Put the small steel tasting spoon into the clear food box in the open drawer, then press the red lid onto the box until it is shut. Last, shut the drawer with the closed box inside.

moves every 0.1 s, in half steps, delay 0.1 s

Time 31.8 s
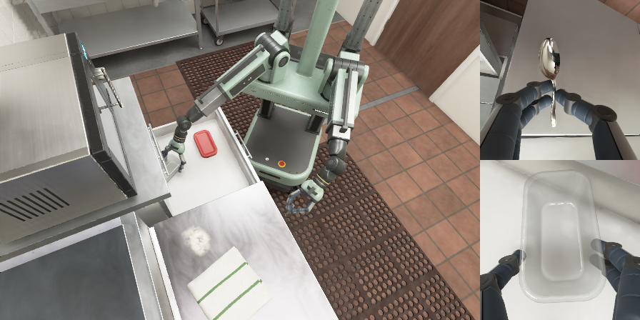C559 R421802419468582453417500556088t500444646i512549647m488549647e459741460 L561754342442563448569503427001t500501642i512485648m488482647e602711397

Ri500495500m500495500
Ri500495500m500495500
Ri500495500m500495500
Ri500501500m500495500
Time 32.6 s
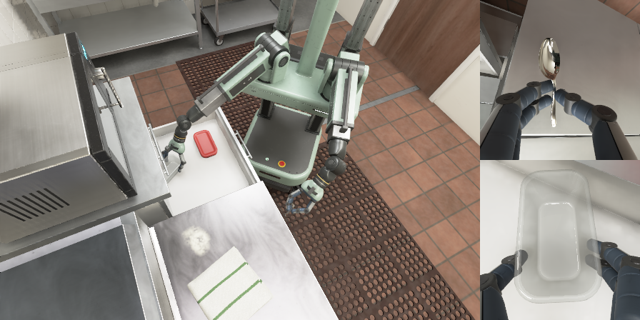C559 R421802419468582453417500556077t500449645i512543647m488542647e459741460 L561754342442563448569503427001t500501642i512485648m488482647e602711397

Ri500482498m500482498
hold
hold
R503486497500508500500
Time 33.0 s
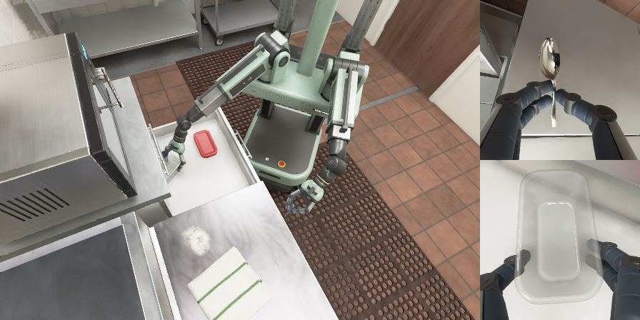C559 R421802419468582453417500556074t500451645i512543647m488541647e459741460 L561754342442563448569503427001t500501642i512485648m488482647e602711397

R511474491500516500500
R535470473500528500500
R562474454500536500500
R585482438500542500500
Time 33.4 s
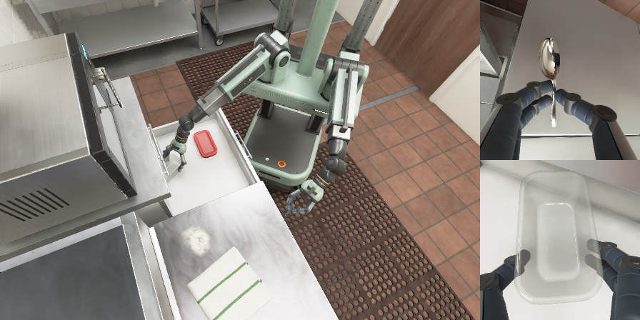C559 R424798417464582456422500563074t500451645i512543647m488541647e463739458 L561754342442563448569503427001t500501642i512485648m488482647e602711397

R597488429499542501500
R602494427499544501500
R604498425497546500500
R601502428497546500500
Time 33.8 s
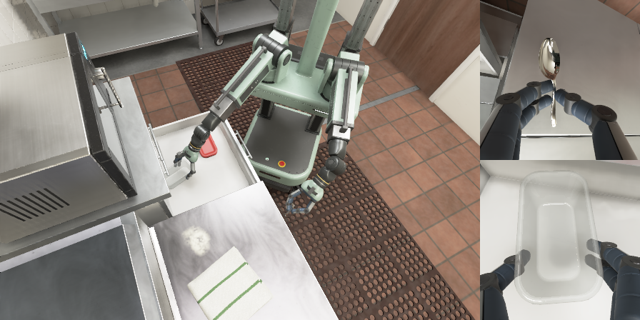C559 R439796407455582466439500579074t500451645i512543647m488541647e479736447 L561754342442563448569503428001t500501642i512485648m488482647e602711397

R595504431497546500500
R578510442499542501500
R560516455499538501500
R538524473499530501500
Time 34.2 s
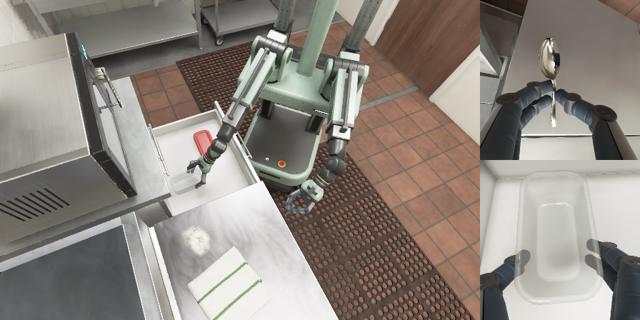C559 R453797397448582477459500591074t500451645i512543647m488541647e495737433 L561754342442563448569503428001t500501642i512485648m488482647e602711397

R520530486500522500500
R508526494
hold
hold
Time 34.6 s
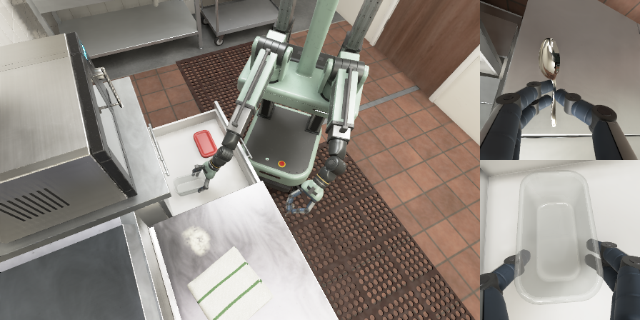C559 R457801395445582483470500595074t500451645i512543647m488541647e500740426 L561754342442563448569503427001t500501642i512485648m488482647e602711397

hold
R499502499
hold
Rt500510500i500487498m500487498
Rt500503500i500496500m500496500
Rt500499500i500501500m500501500
Rt500497500i500503500m500503500
Rt500496500i500505500m500505500
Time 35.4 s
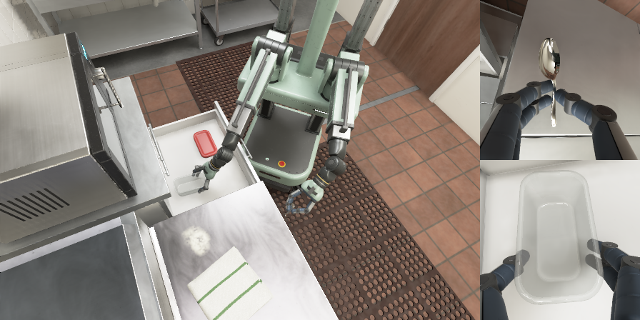C559 R457801395445582483471500596077t500449645i512544647m488543647e500741425 L561754342442563448569503427001t500501642i512485648m488482647e602711397

Rt500484500i500519499m500520499
Rt500481500i500521500m500523500
Rt500492500i500514499m500516499
Rt500498500m500505499
